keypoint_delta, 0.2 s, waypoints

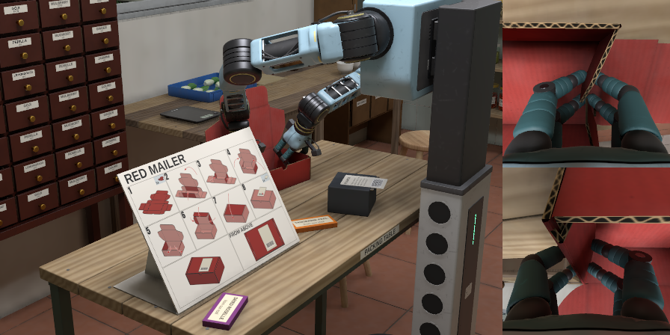R 96 693 2062, -34 83 44, -74 5 -67, 10, tips 18 -15 127, 19 12 126, -19 8 126, -19 -15 129. L -23 719 1909, 12 99 -13, -72 0 -69, 0, tips 19 9 131, 19 -6 131, -19 -6 130, -19 8 130. Base. Camera 739, 0 33 94, 100 1 0

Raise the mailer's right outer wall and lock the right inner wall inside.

R500506499490499494506498508t500513495i500483492m500483490r500525486 L499510501505500496505499496t500490496i500510495m500511496r500487495 B500500500
